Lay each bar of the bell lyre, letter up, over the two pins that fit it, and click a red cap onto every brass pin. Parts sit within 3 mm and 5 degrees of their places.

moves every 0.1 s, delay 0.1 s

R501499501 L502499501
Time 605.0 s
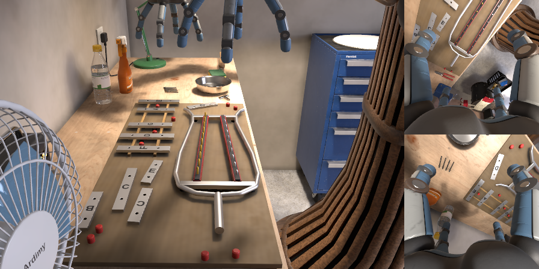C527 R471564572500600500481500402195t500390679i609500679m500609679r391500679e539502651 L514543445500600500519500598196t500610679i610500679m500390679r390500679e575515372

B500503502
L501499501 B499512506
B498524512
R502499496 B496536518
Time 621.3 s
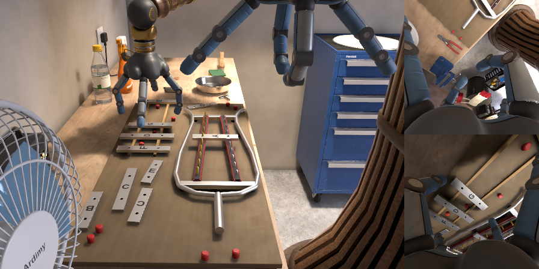C527 R458608510500600500600500497150t500415679i646500658m500585679r354500658e523513588 L528543381500600500503500600036t500528663i646500658m500472663r354500657e600515319

hold
R501501501
R500505501
R500510501
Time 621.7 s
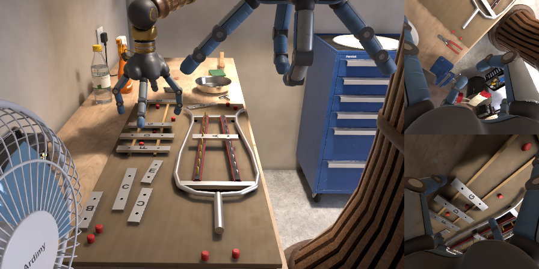C527 R458609510500600500600500497150t500415679i646500658m500585679r354500658e523514588 L528543381500600500503500600036t500528663i646500658m500472663r354500657e600515319

R501513501
R501515501
R501515500
R501513500
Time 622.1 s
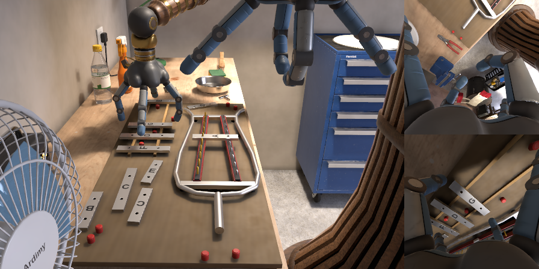C527 R458616510500600500600500497150t500415679i646500658m500585679r354500658e524517586 L528543381500600500503500600036t500528663i646500658m500472663r354500657e600515319

R501510501
R501507501
R501504501
R501502501
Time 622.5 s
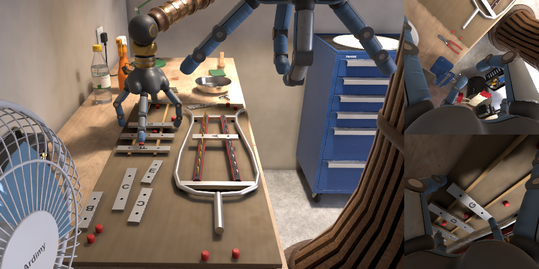C527 R458619510500600500600500497150t500415679i646500658m500585679r354500658e524519585 L528543381500600500503500600036t500528663i646500658m500472663r354500657e600515319

hold
hold
hold
Rt500510500m500482501
hold
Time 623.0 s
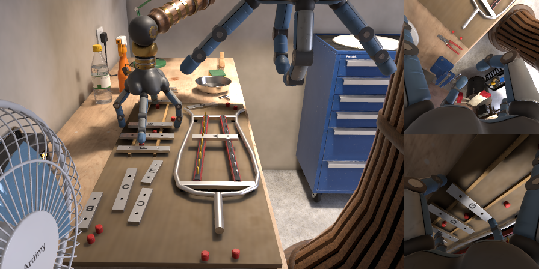C527 R458619510500600500600500497143t500418679i646500658m500581680r354500658e524519585 L528543381500600500503500600036t500528663i646500658m500472663r354500657e600515319

Rm500484500
Rt500507499m500484499
Rt500514498m500482499
Rt500518497
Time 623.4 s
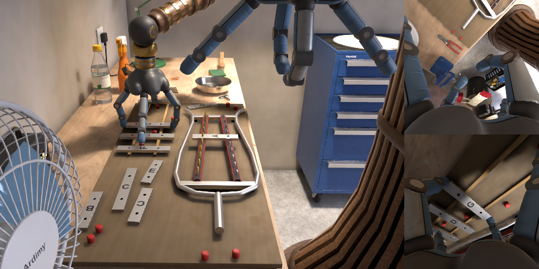C527 R458619510500600500600500497132t500421679i646500658m500573680r354500658e524519585 L528543381500600500503500600036t500528663i646500658m500472663r354500657e600515319

Rt500522497
Rt500523497
Rt500523498
hold
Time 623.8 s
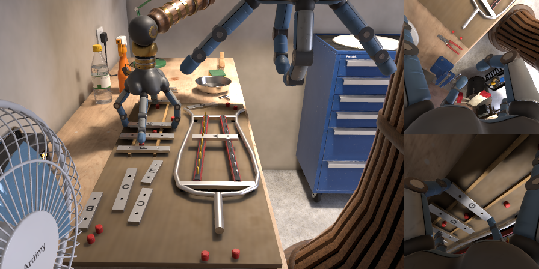C527 R458619510500600500600500497131t500428678i646500658m500578680r354500658e524519585 L528543381500600500503500600036t500528663i646500658m500472663r354500657e600515319

hold
R502494501
R503489500
R506483497
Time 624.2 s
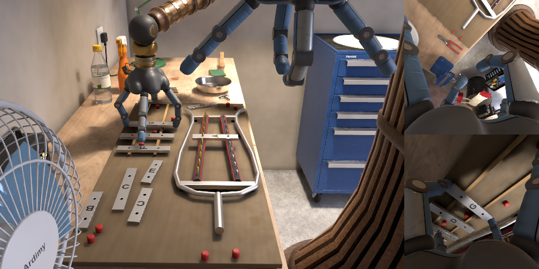C527 R458617509500600500600500497131t500429678i646500658m500580680r354500658e524518586 L528543381500600500503500600036t500528663i646500658m500472663r354500657e600515319

R512479492e496490502
R522479485
R531482477
R538487472
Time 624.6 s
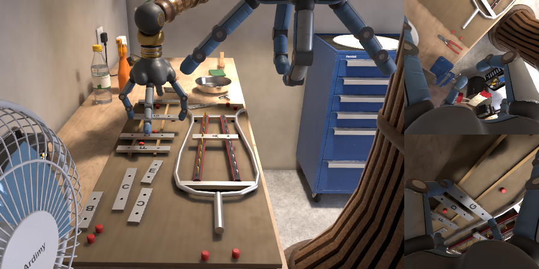C527 R466609502499600500600501497131t500429678i646500658m500580680r354500658e524516587 L528543381500600500503500600036t500528663i646500658m500472663r354500657e600515319

R540491470
R542494469e497504489
R542496469
R542497469
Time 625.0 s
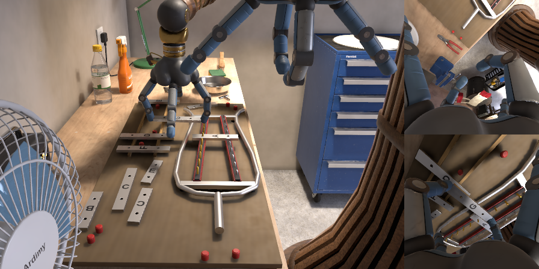C527 R484606488499600500600501497131t500429678i646500658m500580680r354500658e523518584 L528543381500600500503500600036t500528663i646500658m500472663r354500657e600515319

R541499470
R537501472
R533502476
R527503480
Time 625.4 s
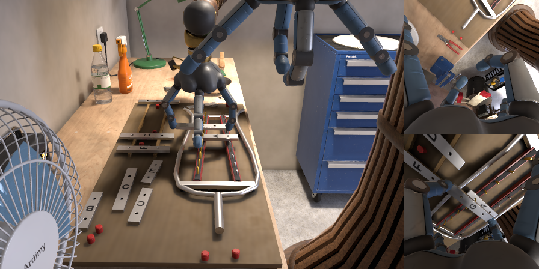C527 R500607476499600501600501497131t500429678i646500658m500580680r354500658e522522576 L528543381500600500503500600036t500528663i646500658m500472663r354500657e600515319

R522504485
R515505491
R509505495
hold
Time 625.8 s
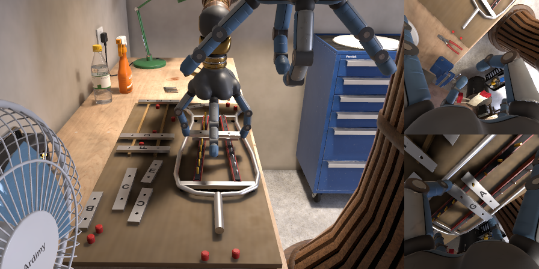C527 R506609470500600501600500497131t500429678i646500658m500580680r354500658e522525572 L528543381500600500503500600036t500528663i646500658m500472663r354500657e600515319

R502500500
hold
hold
R500499501500500499500
R500500501e497496498
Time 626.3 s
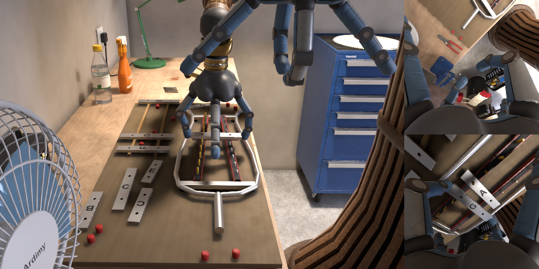C527 R506609470500600500600500497131t500429678i646500658m500580680r354500658e522525572 L528543381500600500503500600036t500528663i646500658m500472663r354500657e600515319

R500502501500500499500e498498498
R501504501
R501505501
R501505501
